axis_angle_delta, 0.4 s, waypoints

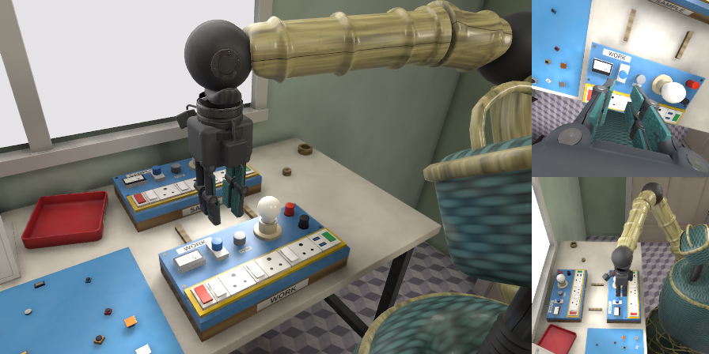R 387 229 165, 0 0 -100, 26 -96 0, 28. Camera -81 334 509, 80 -30 -52, -32 -94 5

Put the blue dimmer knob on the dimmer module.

position: 0.0 -0.1 3.7; rotation: -0.88 0.28 0.37 0.1
